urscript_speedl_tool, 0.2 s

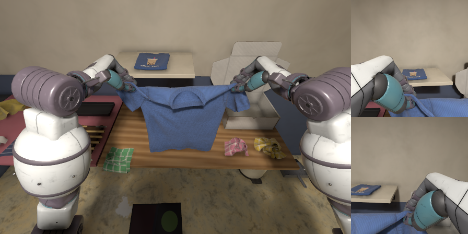R 206 285 462, -46 75 48, 26 -41 88, 0, tips 21 46 154, 29 65 155, 6 60 154. L -151 282 463, 44 76 48, 25 41 -88, 0, tips 18 -46 154, 31 -61 154, 6 -63 153. Base. Head 0 43. Camera 1504, 0 68 73, 100 0 0

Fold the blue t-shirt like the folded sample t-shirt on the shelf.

speedl(in_tool([0.000, 0.000, 0.000, 0.00, 0.00, 0.00]), a=5) # right
rq_move(255) # right
set_thumb([0.000, 0.000, 0.000]) # right
set_index([0.000, 0.000, 0.000]) # right
set_middle([0.000, 0.000, 0.000]) # right
speedl(in_tool([0.000, 0.000, 0.000, 0.00, 0.00, 0.00]), a=5) # left
rq_move(255) # left
set_thumb([0.000, 0.000, 0.000]) # left
set_index([0.000, 0.000, 0.000]) # left
set_middle([0.000, 0.000, 0.000]) # left
set_base([-0.022, -0.001, 0.00])
set_head([0.00, 0.00])
